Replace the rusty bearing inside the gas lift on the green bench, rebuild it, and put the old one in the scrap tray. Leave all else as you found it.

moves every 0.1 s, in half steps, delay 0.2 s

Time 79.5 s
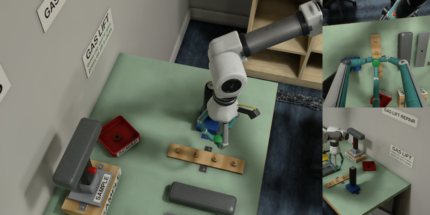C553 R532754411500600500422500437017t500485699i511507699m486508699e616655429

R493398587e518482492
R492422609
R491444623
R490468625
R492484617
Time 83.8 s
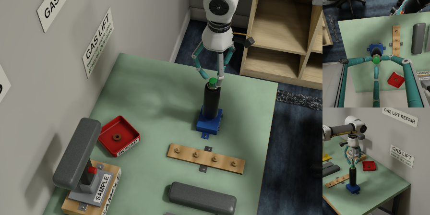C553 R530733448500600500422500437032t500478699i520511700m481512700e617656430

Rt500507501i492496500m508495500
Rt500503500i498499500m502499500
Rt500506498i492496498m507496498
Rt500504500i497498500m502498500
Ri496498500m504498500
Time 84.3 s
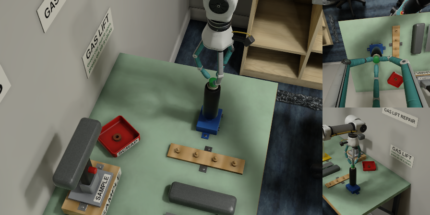C553 R530732448500600500422500437021t500483700i515509700m486509700e617656430

Rt500503501i498498501m502499501
Rt500504498i495497498m505497498
Rt500502500i499499500m501499500
R499504496
R499512496
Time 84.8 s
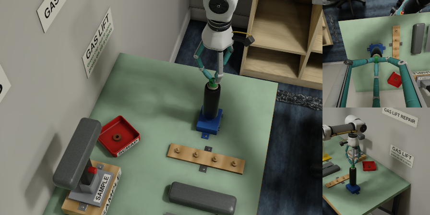C553 R530732448500600500422500437006t500490699i508504698m492505698e617656430

R499520496
R500526498
R500528498
R500534498
hold
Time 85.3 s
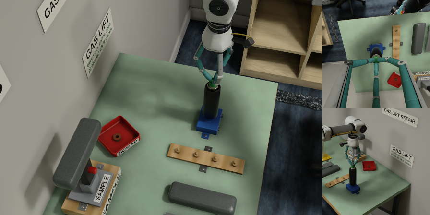C553 R530734447500600500422500437008t500490700i509505699m491505699e617657430

hold
R500532500t500503499i497499499m503499499
Rt500507498i492496498m508496498
Rm508496498
R498530498
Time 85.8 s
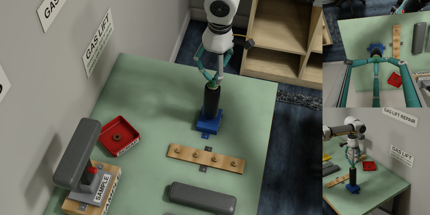C553 R530734447499600501422500438008t500490699i509505698m491505698e617657430

R497524497i497498499
R497514495e502500500
R497490495t500502500i500499500m501499500
R497458495t500488502i512507502m488507502
R497426493t500473502i526516503m474515503
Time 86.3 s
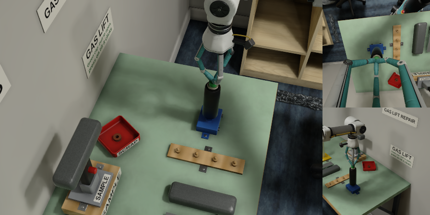C553 R530734448500600501422501438001t500491698i505503697m495503697e617656430

R499398494t500470501i528517502m472516502
R502400492
R501422494
R501450496
hold
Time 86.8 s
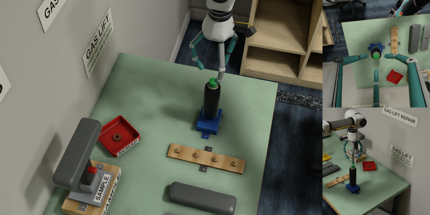C553 R530720447500600500422500437067t500459699i535520700m466520700e616651427

R499488496
hold
hold
hold
hold
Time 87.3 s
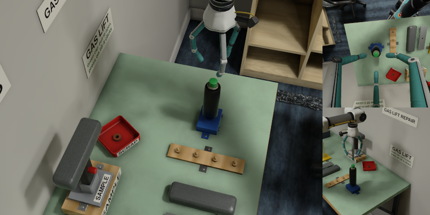C553 R530716447500600500422500437069t500459699i536521700m465520700e616650426

hold
hold
hold
hold
hold
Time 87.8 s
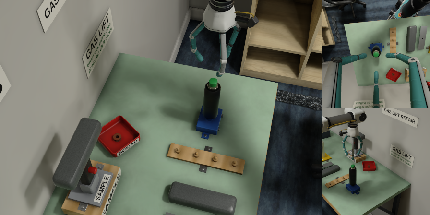C553 R530716447500600500422500437069t500459699i536521700m465520700e616650426

hold
hold
hold
hold
hold
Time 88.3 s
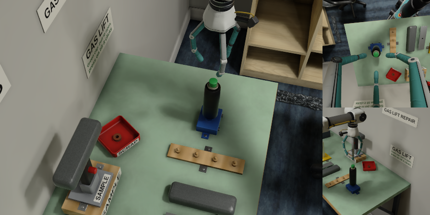C553 R530716447500600500422500437069t500459699i536521700m465520700e616650426

done
